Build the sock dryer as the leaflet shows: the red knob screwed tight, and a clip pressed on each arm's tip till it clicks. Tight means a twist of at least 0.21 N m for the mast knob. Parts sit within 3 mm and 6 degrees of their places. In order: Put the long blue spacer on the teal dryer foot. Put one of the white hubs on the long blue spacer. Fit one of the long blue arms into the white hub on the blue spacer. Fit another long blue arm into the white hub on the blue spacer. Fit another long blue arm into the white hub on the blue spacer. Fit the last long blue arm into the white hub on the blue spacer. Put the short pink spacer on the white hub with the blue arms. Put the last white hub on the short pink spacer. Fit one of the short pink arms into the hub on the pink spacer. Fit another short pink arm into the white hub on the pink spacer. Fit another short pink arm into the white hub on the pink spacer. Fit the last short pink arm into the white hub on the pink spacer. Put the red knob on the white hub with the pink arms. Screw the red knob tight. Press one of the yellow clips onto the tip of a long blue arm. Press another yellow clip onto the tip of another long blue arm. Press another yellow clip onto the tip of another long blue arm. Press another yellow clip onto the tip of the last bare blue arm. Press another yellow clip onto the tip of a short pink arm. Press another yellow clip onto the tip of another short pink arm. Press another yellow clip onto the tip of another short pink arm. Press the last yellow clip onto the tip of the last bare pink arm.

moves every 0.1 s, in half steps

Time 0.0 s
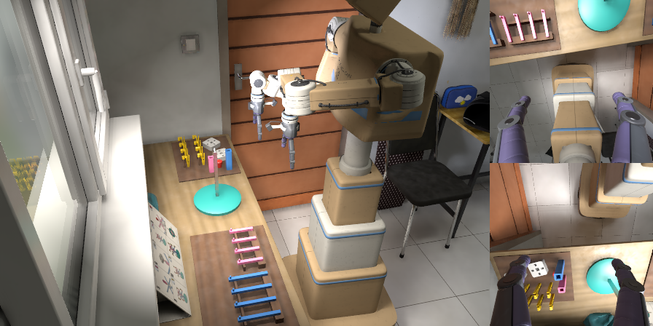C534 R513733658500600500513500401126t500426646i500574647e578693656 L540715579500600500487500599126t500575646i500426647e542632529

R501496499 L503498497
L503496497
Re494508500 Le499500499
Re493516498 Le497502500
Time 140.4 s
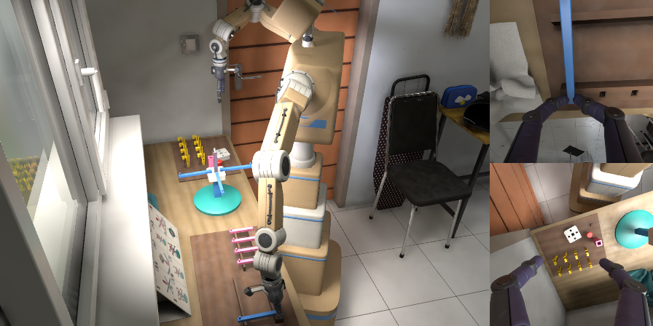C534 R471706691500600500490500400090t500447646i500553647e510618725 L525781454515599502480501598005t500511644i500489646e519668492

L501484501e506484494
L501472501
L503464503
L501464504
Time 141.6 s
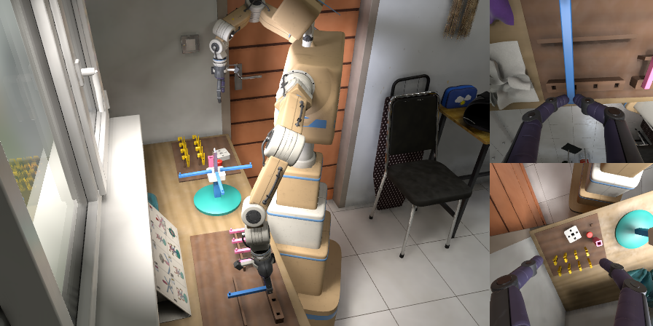C534 R471706691500600500490500400090t500447646i500553647e510618725 L515763467515599502480501598005t500511644i500489646e528646487

L429466599
L429468602501502501500
L429468602501504501500
L431470604501504499500
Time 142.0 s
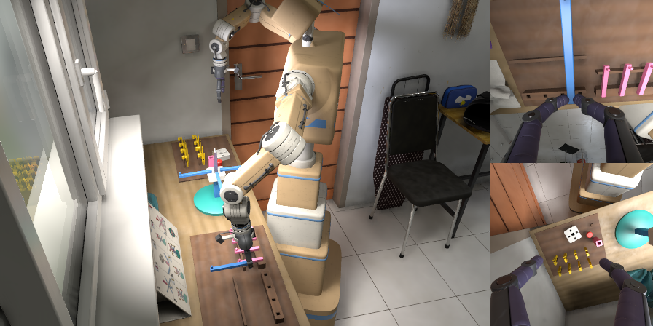C534 R471706691500600500490500400090t500447646i500553647e510618725 L501757488514599502482501598005t500511644i500489646e526646487

L431470604501504499500
L432470605500504500500
L438470602500506500500
L436470607500508500500
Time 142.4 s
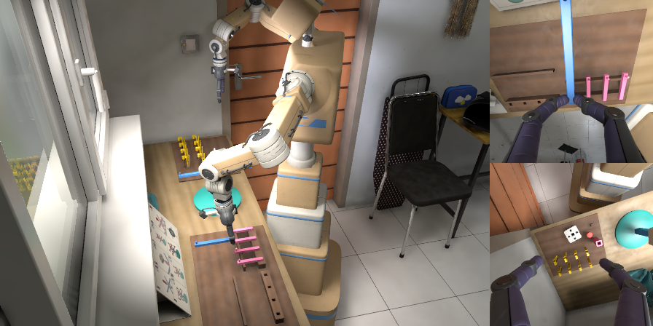C534 R471706691500600500490500400090t500447646i500553647e510617725 L486751509515599501485501599005t500511644i500489646e515650490

L438472608500508500500
L441472608500508500500e415524547
L442472612501510499500e406508558
L443472611500512500500e404490568
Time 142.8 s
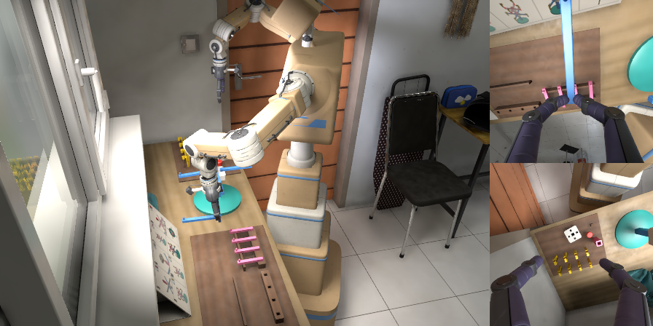C534 R471706691500600500490500400090t500447646i500553647e510618725 L474746532515599501492500600005t500511644i500489646e498655500

L445472610500514500500e404474579
L448472612500516500500e404460593
L449472614499518501500e412452605
Re499500496 L453472613500520503500e425448612
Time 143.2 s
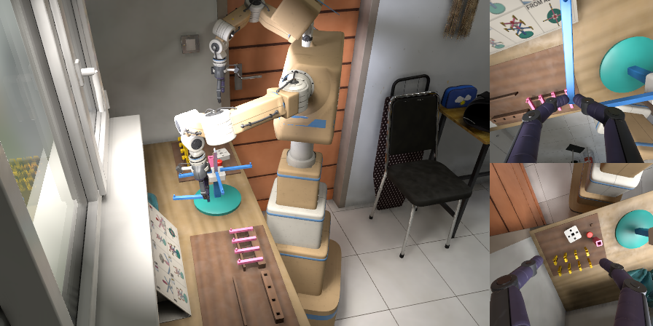C534 R471706691500600500490500400090t500447646i500553647e510617725 L462741555515599498503501600005t500511644i500489646e480647518

L457474617500524503500e436460615
L463476617500528503500
L470478621501534501500
L479480624500544503500
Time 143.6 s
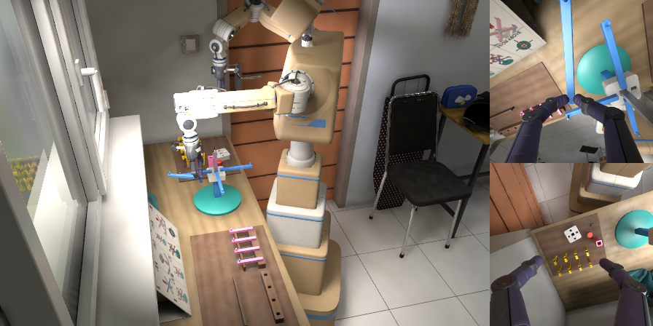C534 R471706691500600500490500400090t500447646i500553647e510617725 L454737579513599495523502597005t500511644i500489646e469642542

L491486626500558503500
L508494620500572506500
L531504601501582507500
L546512578503588506500
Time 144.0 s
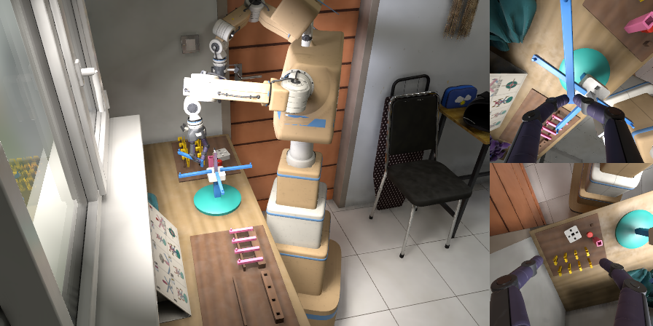C534 R471706692500600500490500400090t500447646i500553647e510617725 L455736604506599490567503574005t500511644i500489646e468640567

L552518547501582504500
L551520526503572503500
L542518512503552503500
L530512505501534501500
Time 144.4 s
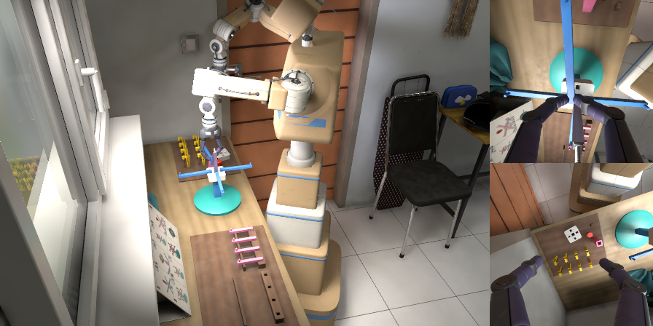C534 R471706692500600500490500400090t500447646i500553647e510617725 L464740611499599490595505532005t500511644i500489646e469640574

L517504500501518501500
hold
L501498499501500499500
hold
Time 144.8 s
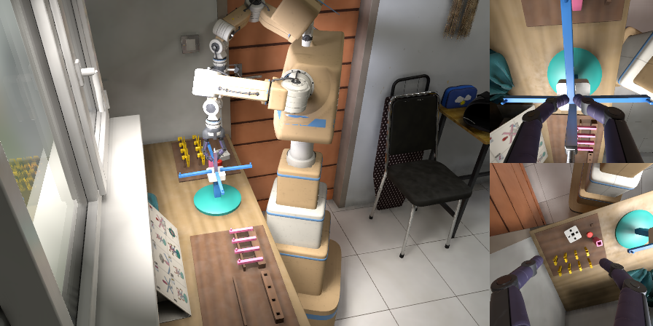C534 R471706692500600500490500400090t500447646i500553647e510617725 L466741612498600491597505524005t500511644i500489646e469641574

hold
hold
hold
L503498497
hold
L503498497
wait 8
L504500499
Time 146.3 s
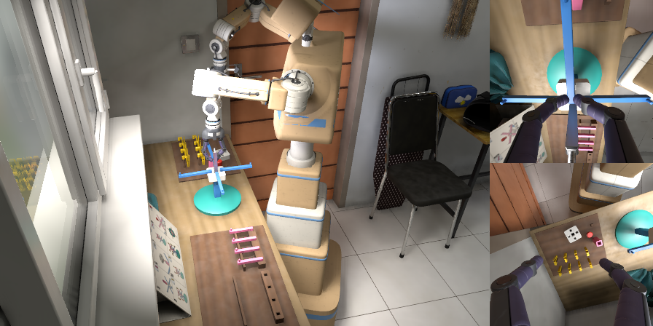C534 R471706692500600500490500400090t500447646i500553647e510617725 L466741611498600491597504525005t500511644i500489646e469641574

L506506497501502501500
L506508497
L506510497501500501500
L504510499503500500500
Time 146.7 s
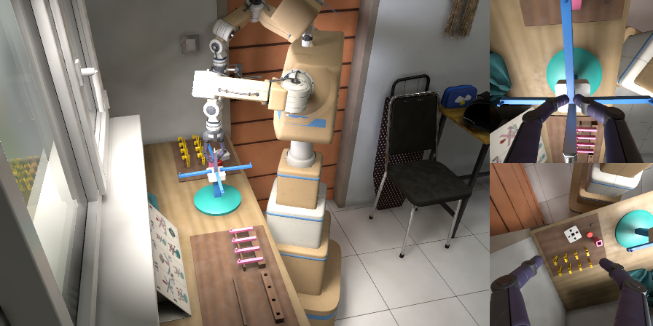C534 R471706692500600500490500400090t500447646i500553647e510617725 L467743611497600491597505524005t500511644i500489646e469642574

L503510497t500472483i500542468
L501508499
L501508499
L503510500
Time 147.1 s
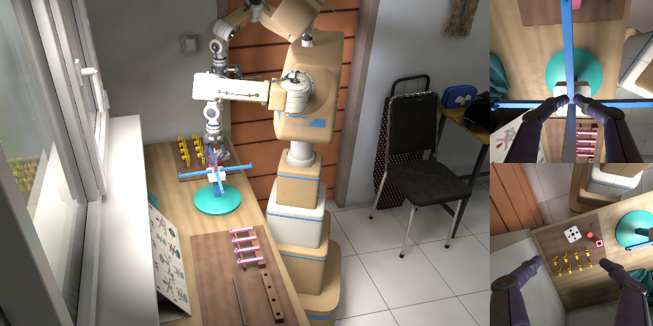C534 R471706692500600500490500400090t500447646i500553647e510617725 L467746611498600492597504524005t500511644i500489645e469644573

L501510499
L501510499
L501508499
L503508497
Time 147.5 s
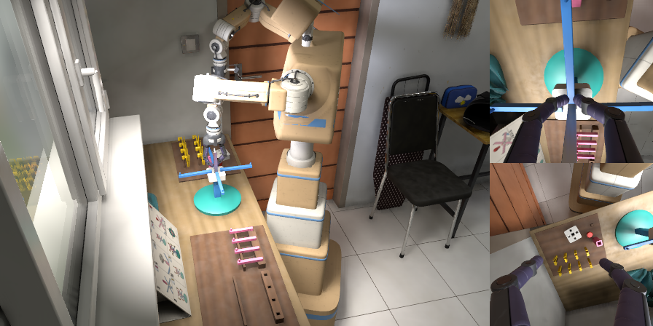C534 R471706692500600500490500400090t500447646i500553647e510617725 L467748611498600492597504524005t500511644i500489645e469646574

L503510497
L501508499500498500500
hold
hold
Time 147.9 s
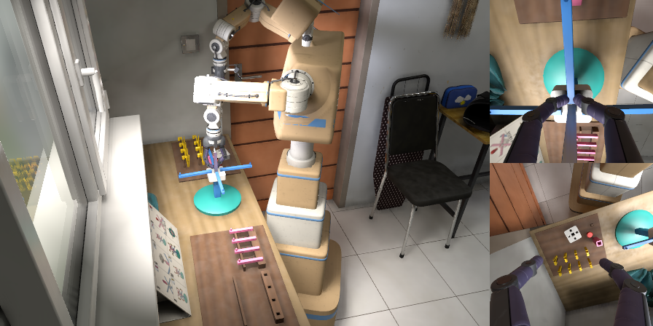C534 R471706692500600500490500400090t500447646i500553647e510617725 L467750611498600492597504525005t500511644i500489645e469647574

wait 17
L500498497
hold
hold
hold
hold
hold
hold
hold
hold
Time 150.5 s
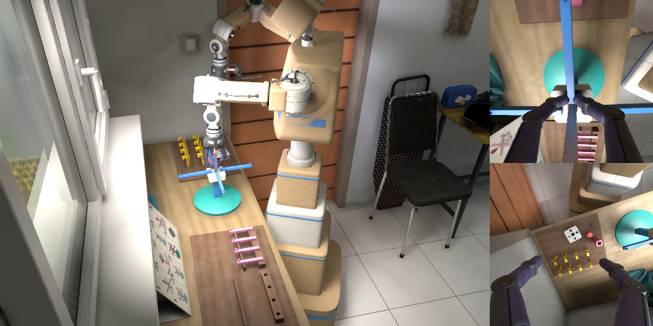C534 R471706692500600500490500400090t500447646i500553647e510617725 L466750611498600492597504525006t500511645i500489646e469647574

hold
Lt500483492i500526485
L501498499t500498499i500503499
L501496499t500502500i500498500
Lt500504500i500497500
Lt500507500i500492500
L503494500t500509501i500491500
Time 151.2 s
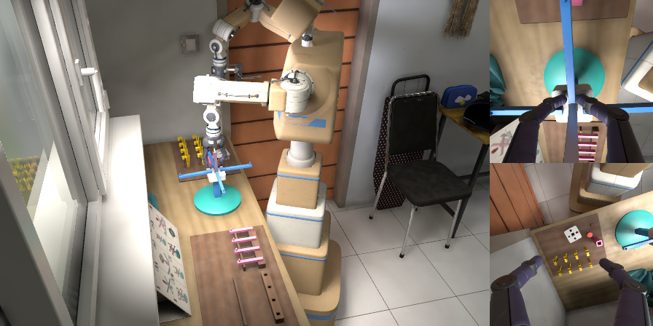C534 R471706692500600500490500400090t500447646i500553647e510617725 L466750611498600492597504525018t500518645i500484646e469647574

L503480500t500506501i500493501
L503464503
L499448504501490501500
L491438503501476501500
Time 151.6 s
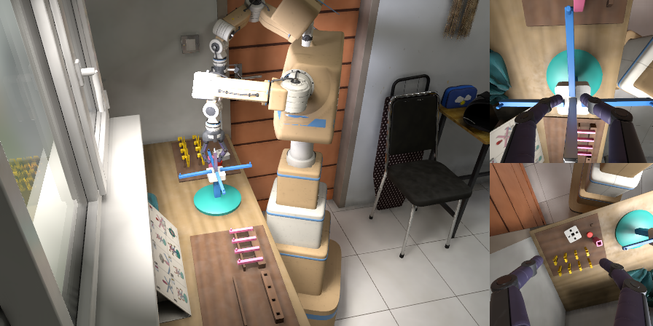C534 R471706692500600500490500400090t500447646i500553647e510617725 L466742612497600493595505529027t500522646i500479647e469643573

L475432497503450500500
L458436482504430499500
L444436457504424499500
L437440430503432500500
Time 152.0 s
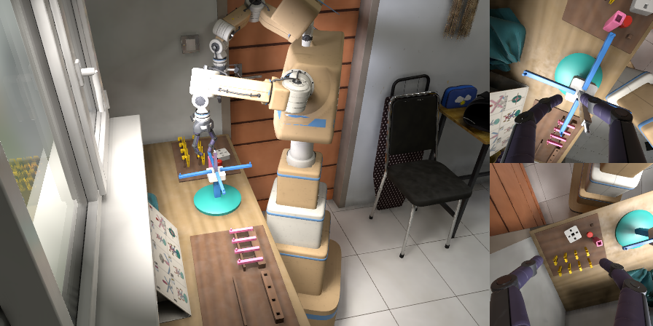C534 R471706692500600500490500400090t500447646i500553647e510617725 L456729607501600495572503569027t500522646i500478647e468636565

L443446410503450500500
L450452398503464500500e511462420
L459456392501476501500e518456424
L466458391501480501500e522464425
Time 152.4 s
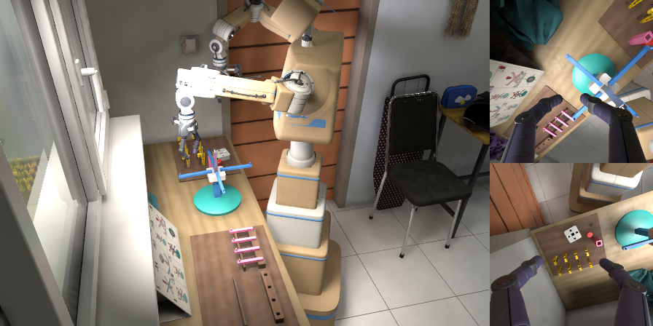C534 R471706691500600500490500400090t500447646i500553647e510617725 L445719585501600497553502585027t500522646i500478647e470628547

L472460388500482500500
L476462387500480500500
L482464387499472501500
L487464390500462503500
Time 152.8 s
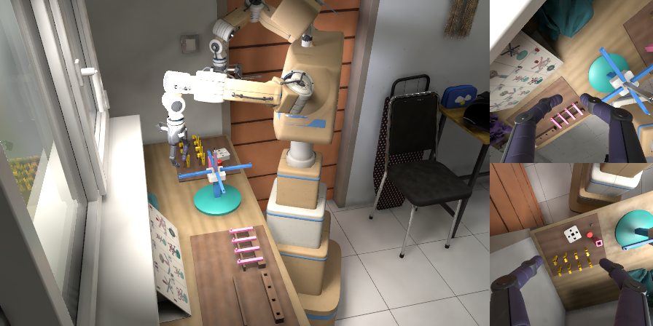C534 R471706691500600500490500400090t500447646i500553647e510617725 L440712562501600499537501593027t500522646i500478647e476624531

L493466401501454501500
L498468418501450501500
L502476445500458503500e519490476
L502482467499468501500e513484490
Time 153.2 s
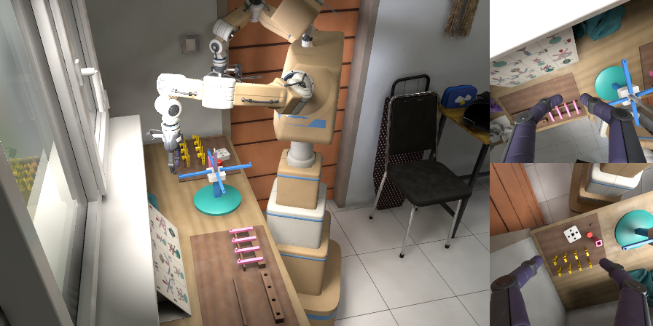C534 R471706691500600500491500400090t500447646i500553647e510617725 L439707546500600501505499600027t500522646i500478647e483623519

L503490486499484501500e503490503
hold
hold
L503496503
hold
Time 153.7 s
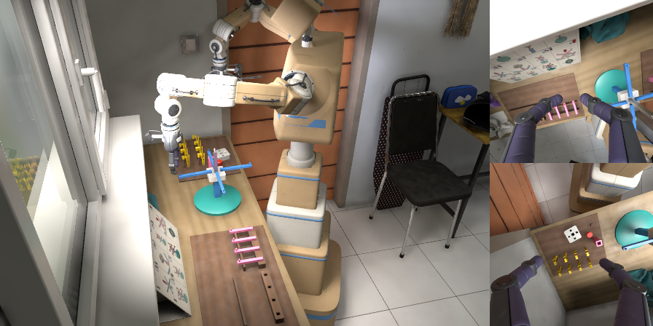C534 R471706691500600500490500400090t500447646i500553647e510617725 L439706545499600500501500600027t500522646i500478647e484621519

hold
L504496504
L504496507
hold
hold
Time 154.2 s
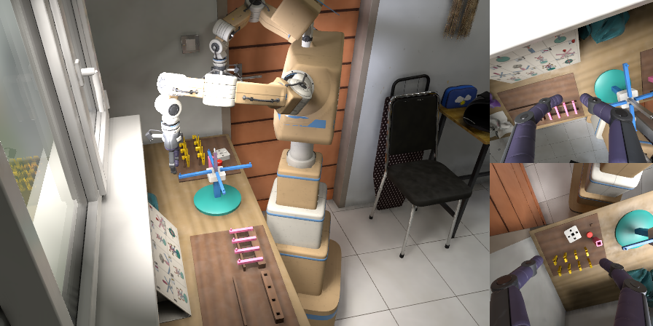C534 R471706691500600500491500400090t500447646i500553647e510617725 L439706546499600500501500600027t500522646i500478647e484621519

hold
B500500501
B501501510
B503502527
B504503544
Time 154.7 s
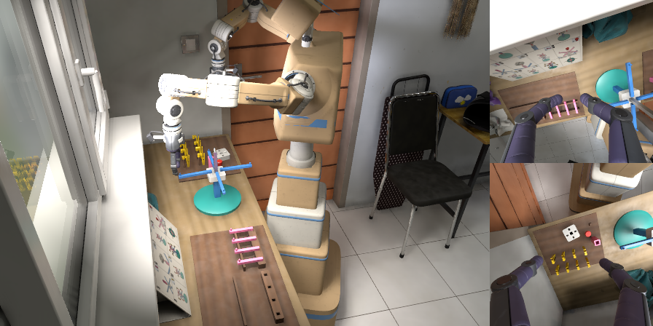C534 R468706688500600500494500400090t500447646i500553647e506617723 L441706542499600500497500600027t500522646i500478647e487621516

B505504556
B506505562
B506505562
B505504551
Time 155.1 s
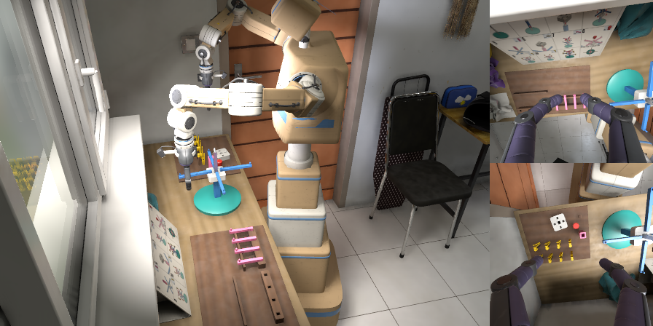C534 R457706670500600500511500401090t500447646i500553647e488617711 L454706521499600500481500598027t500522646i500478647e504621504

B504502536
hold
hold
hold
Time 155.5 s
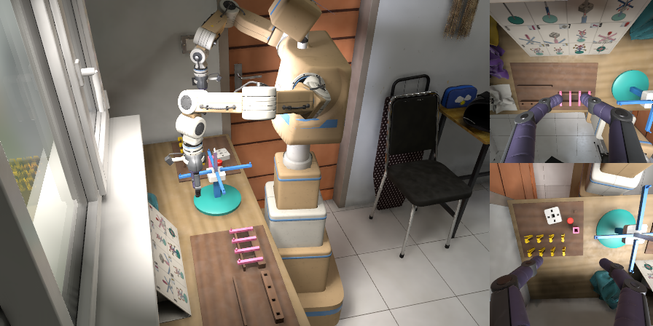C534 R453706663500600500517500401090t500447646i500553647e482617706 L460706514499600500474500597027t500522646i500478647e511621500

hold
hold
hold
hold
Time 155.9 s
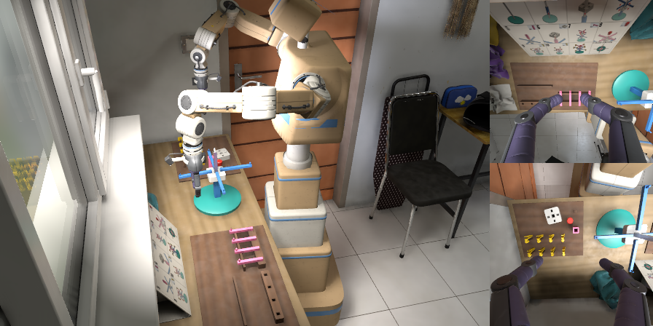C534 R453706663500600500517500401090t500447646i500553647e482617706 L460706514499600500475500597027t500522646i500478647e511621500

hold
R506512503500500503500t500512500i500488500
R507530502499500504500
R511552500497498508500i500488500
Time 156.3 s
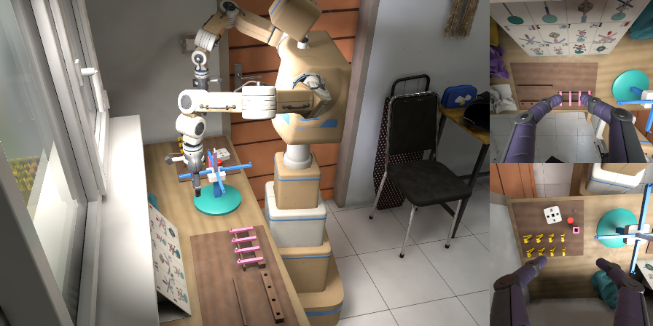C534 R453709663499600500517500401073t500455646i500545647e481619707 L460706514499600500475500597027t500522646i500478647e511621500

R513568502498498513500t500504500i500488500
R518588502496496518500t500503500i500488500
R520600500494496523500t500504500i500495500
R523608500494496525500t500510500i500495500e486572503
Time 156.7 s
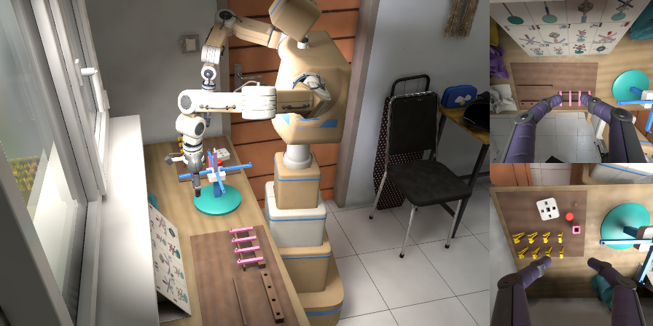C534 R456727663487599498520500402056t500460646i500533647e478630709 L460706514499600500475500597027t500522646i500478647e511621500

R523608500494496528500t500509499i500487497e489578500
R523610497493494530500t500503500i500498500e492590500
R520606495491494528500t500509498i500488497e501606504
R514592492493496524500t500501500i500505501e508606509
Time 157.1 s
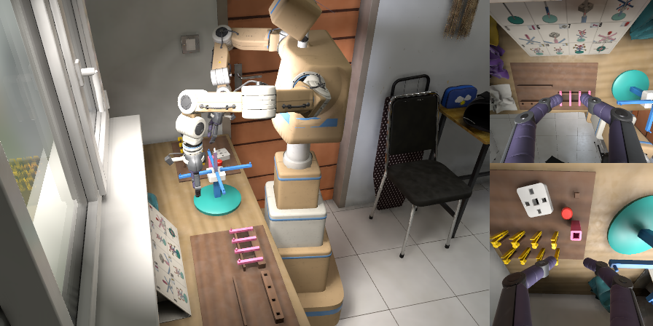C534 R459749661469595493523500403041t500469646i500526646e477648709 L460706514499600500475500597027t500522646i500478647e511621500

R509580492494498520500e511590506
R503552492496498515500t500497501e511560500
R499532493e508538503
R499516496e508528506
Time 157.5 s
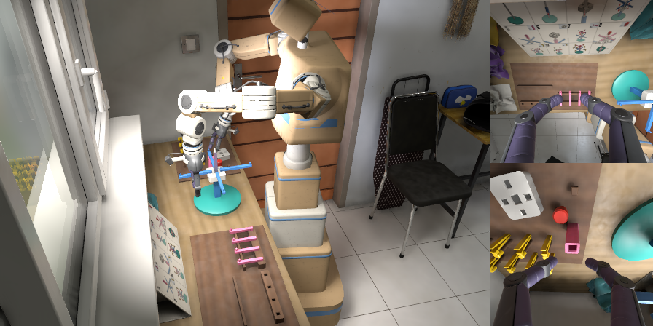C534 R459762659460591490524500403044t500469646i500530646e479662709 L460706514499600500475500597027t500522646i500478647e511621500

Re506516509
hold
R501498501
hold
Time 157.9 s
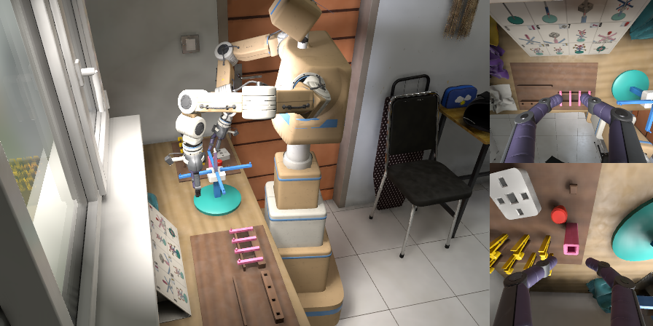C534 R459763659459591490524500403045t500469646i500530646e479664710 L460706514499600500475500597027t500522646i500478647e511621500

hold
hold
R503508503
R503520503
R503532503
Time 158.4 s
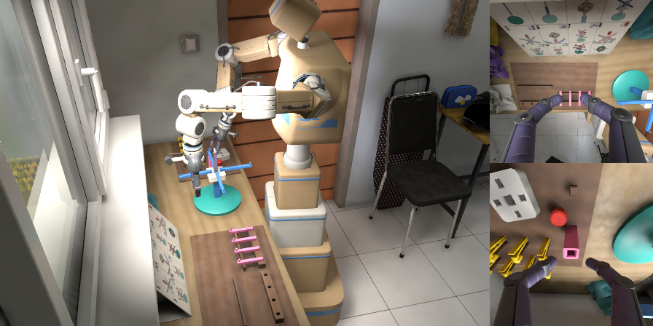C534 R459766659459591490524500403045t500469646i500530646e480666710 L460706514499600500475500597027t500522646i500478647e511621500

R500538503499498501500
R501534501
R501524501
R503510503e507514502
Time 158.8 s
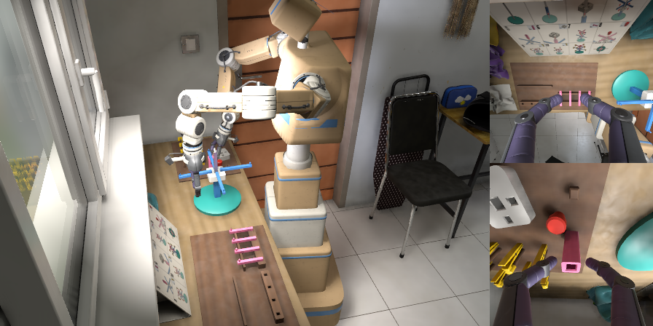C534 R459773659459591489525500403045t500469646i500530646e481671710 L460706514499600500475500597027t500522646i500478647e511621500

R503502503e504508504
hold
hold
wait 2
Rt500505500i500495500
